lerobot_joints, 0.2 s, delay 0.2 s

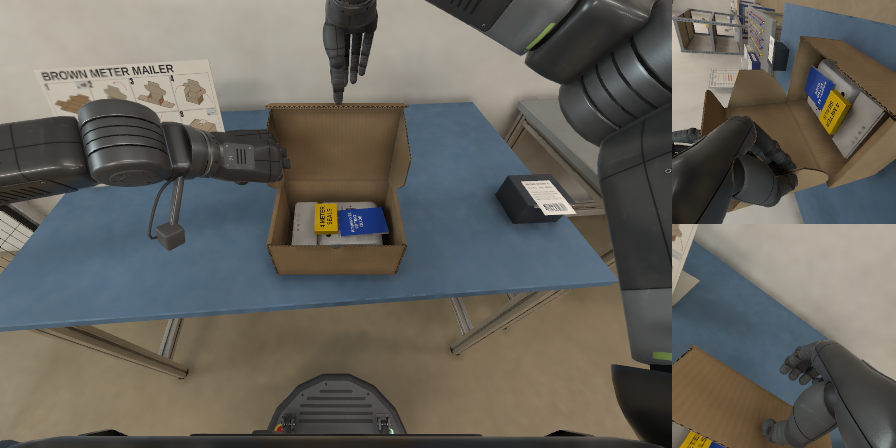R joints 110 13 -80 76 74 -93 62, 544 -3 1193, -6 1 -100, 100 0 -6, 59, tips 15 12 125, 21 86 125, 4 86 125, -13 86 121, -27 89 109. L joints 108 60 -99 131 66 -41 -17, 448 124 1082, 70 4 -71, -5 100 1, 0, tips 16 -37 124, 20 -50 125, 4 -52 124, -12 -52 122, -27 -51 110. Torso joints 311. Base. Head 0 50. Camera 82 1 1396, 62 0 -78, 0 -100 0
{"right_j1.pos": 110.0, "right_j2.pos": 12.8, "right_j3.pos": -79.6, "right_j4.pos": 76.4, "right_j5.pos": 74.1, "right_j6.pos": -93.0, "right_j7.pos": 62.2, "right_grip.pos": 61, "right_thumb_x.pos": 15.2, "right_thumb_y.pos": 11.9, "right_thumb_z.pos": 124.5, "right_index_x.pos": 21.2, "right_index_y.pos": 85.6, "right_index_z.pos": 125.3, "right_middle_x.pos": 4.0, "right_middle_y.pos": 85.8, "right_middle_z.pos": 125.4, "right_ring_x.pos": -12.5, "right_ring_y.pos": 86.5, "right_ring_z.pos": 121.4, "right_little_x.pos": -27.1, "right_little_y.pos": 88.6, "right_little_z.pos": 109.4, "left_j1.pos": 107.5, "left_j2.pos": 59.9, "left_j3.pos": -99.0, "left_j4.pos": 130.7, "left_j5.pos": 65.7, "left_j6.pos": -41.4, "left_j7.pos": -17.2, "left_grip.pos": 0, "left_thumb_x.pos": 15.5, "left_thumb_y.pos": -37.3, "left_thumb_z.pos": 124.3, "left_index_x.pos": 20.3, "left_index_y.pos": -49.8, "left_index_z.pos": 125.4, "left_middle_x.pos": 3.6, "left_middle_y.pos": -51.6, "left_middle_z.pos": 124.1, "left_ring_x.pos": -12.2, "left_ring_y.pos": -52.1, "left_ring_z.pos": 121.9, "left_little_x.pos": -27.4, "left_little_y.pos": -51.1, "left_little_z.pos": 109.8, "t1.pos": 311.0, "forward.pos": 0.0, "left.pos": 0.0, "turn_left.pos": 0.0, "pan.pos": 0.1, "tilt.pos": 49.9}

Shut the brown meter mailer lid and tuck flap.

{"right_j1.pos": 106.0, "right_j2.pos": 11.6, "right_j3.pos": -79.5, "right_j4.pos": 72.8, "right_j5.pos": 77.5, "right_j6.pos": -94.5, "right_j7.pos": 59.9, "right_grip.pos": 73, "right_thumb_x.pos": 14.2, "right_thumb_y.pos": 1.3, "right_thumb_z.pos": 123.7, "right_index_x.pos": 21.5, "right_index_y.pos": 86.3, "right_index_z.pos": 125.2, "right_middle_x.pos": 4.1, "right_middle_y.pos": 85.5, "right_middle_z.pos": 125.5, "right_ring_x.pos": -12.5, "right_ring_y.pos": 85.9, "right_ring_z.pos": 121.4, "right_little_x.pos": -27.0, "right_little_y.pos": 88.6, "right_little_z.pos": 109.5, "left_j1.pos": 107.5, "left_j2.pos": 59.9, "left_j3.pos": -98.9, "left_j4.pos": 130.4, "left_j5.pos": 65.7, "left_j6.pos": -41.3, "left_j7.pos": -17.0, "left_grip.pos": 0, "left_thumb_x.pos": 17.9, "left_thumb_y.pos": -59.1, "left_thumb_z.pos": 115.5, "left_index_x.pos": 20.0, "left_index_y.pos": -38.9, "left_index_z.pos": 120.4, "left_middle_x.pos": 4.4, "left_middle_y.pos": -48.8, "left_middle_z.pos": 122.7, "left_ring_x.pos": -11.8, "left_ring_y.pos": -49.0, "left_ring_z.pos": 120.6, "left_little_x.pos": -27.5, "left_little_y.pos": -49.0, "left_little_z.pos": 109.2, "t1.pos": 310.9, "forward.pos": -0.1, "left.pos": 0.2, "turn_left.pos": 0.0, "pan.pos": 0.1, "tilt.pos": 49.9}
